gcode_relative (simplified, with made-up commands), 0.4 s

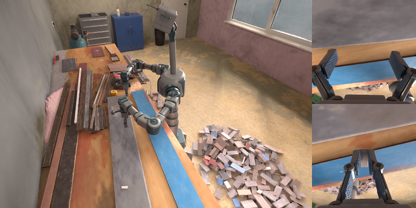R 443 -123 924, -1 -2 -100, 0 -100 2, 15. L 440 286 921, 0 -1 -100, 0 -100 1, 96. Base. Camera 310 1389 1950, -8 -79 -61, -99 10 0

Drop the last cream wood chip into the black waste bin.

T1 G91 G1 X0.1 Y-4.5 Z-0.7 A0.4 B0.0 C0.0 S0.4
T2 G91 G1 X0.1 Y-4.6 Z1.4 A0.2 B0.0 C0.0 S96.0
M100 (base) -0.6 3.1 -0.2
